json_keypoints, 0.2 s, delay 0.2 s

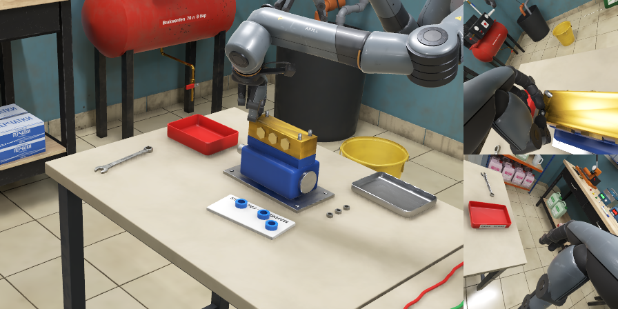R 481 -175 262, 0 0 -100, 100 0 0, 96, tips 17 -13 122, 29 106 123, 6 107 125, -18 107 121. L 593 183 141, -1 0 -100, 9 100 0, 2, tips 18 -32 106, 25 -57 108, 6 -43 74, -13 -40 66. Base. Camera 633 1745 787, 0 -90 -43, -100 -3 5
{"right": {"points": [481.0, -175.3, 382.3, 422.9, -175.3, 262.3, 538.9, -175.3, 262.2], "thumb": [16.9, -12.7, 121.9], "index": [29.1, 106.0, 123.5], "middle": [5.6, 107.0, 124.6], "ring": [-18.0, 106.8, 121.1]}, "left": {"points": [593.3, 183.4, 261.2, 593.5, 193.9, 141.2, 591.7, 172.4, 141.2], "thumb": [17.7, -32.3, 106.5], "index": [24.9, -57.3, 108.1], "middle": [5.6, -43.5, 74.1], "ring": [-13.1, -40.4, 66.1]}, "base": [0.0, 0.0, 0.000]}

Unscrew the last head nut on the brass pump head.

{"right": {"points": [480.0, -174.5, 382.9, 421.9, -174.5, 262.9, 537.9, -174.5, 262.9]}, "left": {"points": [592.4, 186.5, 260.9, 586.2, 195.1, 140.9, 596.4, 177.9, 140.9], "thumb": [20.6, -49.6, 98.2], "index": [23.9, -41.0, 97.8], "middle": [5.6, -43.5, 68.9], "ring": [-13.2, -40.4, 60.9]}, "base": [0.0, 0.1, 0.000]}
